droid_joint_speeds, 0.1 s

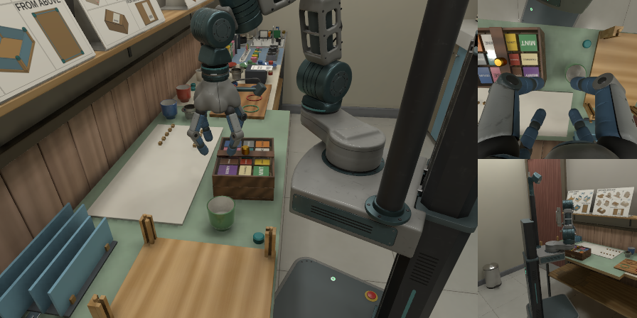R joints 36 -102 6 108 0 65 -6, 332 213 216, 0 1 -100, 30 95 1, 69, tips 0 -44 157, 44 0 158, 0 44 158, -44 0 158. Torso joints 592. Base. Camera -85 760 600, 47 -70 -54, -84 -54 -2

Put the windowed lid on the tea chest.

[-0.02, 0.01, 0.03, -0.03, 0.00, 0.00, 0.01, 0.57, 0.000, 0.000, 0.000, 0.000, 0.000, 0.000, 0.000, 0.000, 0.000, 0.000, 0.000, 0.000, 0.000, 0.000, 0.000, 0.00]
